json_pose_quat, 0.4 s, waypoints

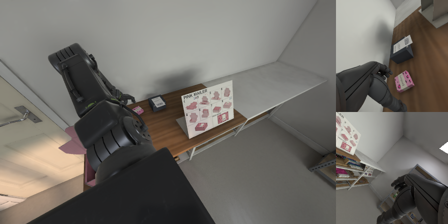R 356 -309 1011, 55 15 -82, 79 22 57, 73, tips 13 -4 105, 18 82 105, 3 82 105, -10 83 102, -23 80 90. L 164 727 987, -2 6 -100, -90 -43 -1, 74, tips 13 4 104, 18 -82 105, 3 -83 106, -10 -83 103, -24 -83 89. Base. Head 59 46. Camera 91 71 1539, 36 59 -72, 86 -52 0
{"right": {"position": [0.356, -0.309, 1.011], "rotation": [0.183, 0.579, 0.758, 0.238], "gripper": 0.073, "thumb": [0.013, -0.004, 0.105], "index": [0.018, 0.082, 0.105], "middle": [0.003, 0.082, 0.105], "ring": [-0.010, 0.083, 0.102], "little": [-0.023, 0.080, 0.090]}, "left": {"position": [0.164, 0.727, 0.987], "rotation": [0.021, -0.846, 0.532, 0.025], "gripper": 0.074, "thumb": [0.013, 0.004, 0.104], "index": [0.018, -0.082, 0.105], "middle": [0.003, -0.083, 0.106], "ring": [-0.010, -0.083, 0.103], "little": [-0.024, -0.083, 0.089]}, "base": [0.000, 0.000, 0.000], "head": [1.029, 0.802]}

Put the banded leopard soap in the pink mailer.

{"right": {"gripper": 0.074, "index": [0.018, 0.083, 0.105], "middle": [0.003, 0.083, 0.105], "ring": [-0.011, 0.083, 0.102], "little": [-0.023, 0.084, 0.088]}, "left": {"position": [0.212, 0.739, 0.962], "rotation": [0.087, -0.791, 0.597, 0.107], "index": [0.018, -0.083, 0.105], "ring": [-0.010, -0.084, 0.103], "little": [-0.024, -0.082, 0.089]}, "head": [1.027, 0.802]}
